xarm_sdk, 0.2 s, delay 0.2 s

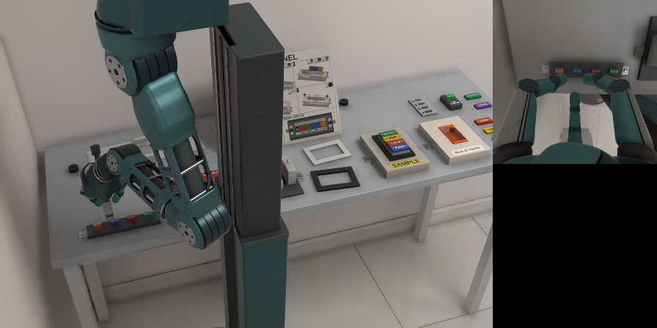R 198 -212 106, 0 -29 -96, -86 48 -14, 30, tips 0 -23 153, 20 12 152, -20 12 152. Base. Camera 169 964 1159, -22 -74 -64, -95 30 -2
arm.set_servo_cartesian([198.5, -212.2, 106.1, -171.4, -14.5, -121.2])
arm.set_gripper_position(174)
arm.move_thumb(0.0, -23.4, 152.6)
arm.move_index(20.2, 11.7, 152.2)
arm.move_middle(-20.3, 11.7, 152.2)
base.move(0.0, 0.0, 0.0)

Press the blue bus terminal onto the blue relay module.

arm.set_servo_cartesian([192.1, -213.0, 62.2, -171.5, -14.5, -121.2])
arm.set_gripper_position(176)
arm.move_thumb(0.0, -23.5, 152.6)
arm.move_index(20.4, 12.0, 152.3)
arm.move_middle(-20.6, 11.8, 152.2)
base.move(-0.2, 0.0, 0.0)
